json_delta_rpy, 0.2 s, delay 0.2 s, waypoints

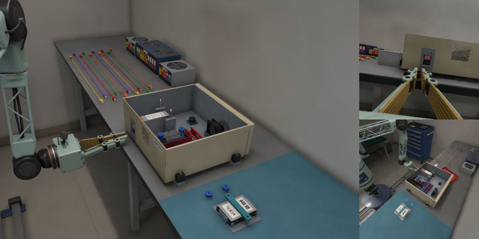R 594 537 818, 100 0 1, 0 -100 0, 12. Base. Camera 283 -414 1512, 44 73 -52, 87 -49 5

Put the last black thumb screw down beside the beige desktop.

{"arm": {"rotation": {"roll": -0.3, "pitch": 0.5, "yaw": 0.3}, "grip": 0.14}}
